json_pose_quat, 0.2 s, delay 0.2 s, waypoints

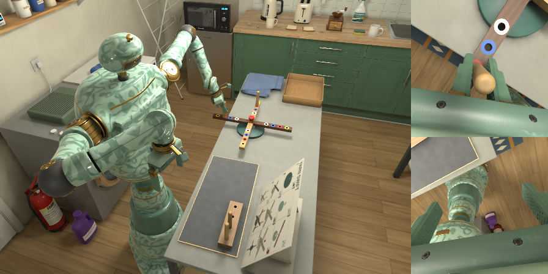R 370 -225 442, 0 0 -100, 0 -100 0, 110. L 146 585 120, 35 24 -91, 55 -84 -1, 18. Base. Camera 809 -682 1127, -41 64 -65, 86 52 -3
{"right": {"position": [0.370, -0.225, 0.442], "rotation": [0.001, -1.000, 0.000, 0.001], "gripper": 0.110}, "left": {"position": [0.146, 0.585, 0.120], "rotation": [0.066, -0.936, -0.277, -0.205], "gripper": 0.018}, "base": [0.000, 0.000, 0.000]}

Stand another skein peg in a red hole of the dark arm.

{"right": {"position": [0.370, -0.225, 0.443], "rotation": [0.000, -1.000, 0.000, 0.000]}, "left": {"position": [0.146, 0.585, 0.119], "rotation": [0.072, -0.937, -0.274, -0.204], "gripper": 0.016}, "base": [0.000, 0.000, 0.001]}
